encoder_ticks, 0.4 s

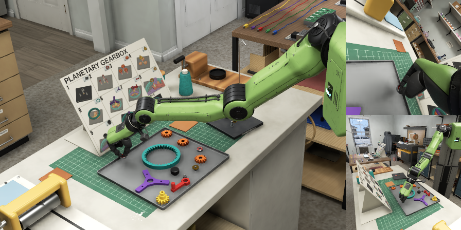R joints 39 19 48 -51 -2, 667 -407 43, -5 -27 -96, 98 -18 0, 0, tips 13 36 124, 16 53 125, 6 45 64, -10 43 56. Torso joints 815. Base. Camera 599 1060 1060, -7 -85 -52, -99 11 -6
2495,2265,2596,1462,2023,0,13,36,124,16,53,125,6,45,64,-10,43,56,815,0,0,2048

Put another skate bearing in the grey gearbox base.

2354,2294,2882,1296,2110,0,17,57,116,20,34,116,6,45,63,-10,43,56,815,0,0,2048
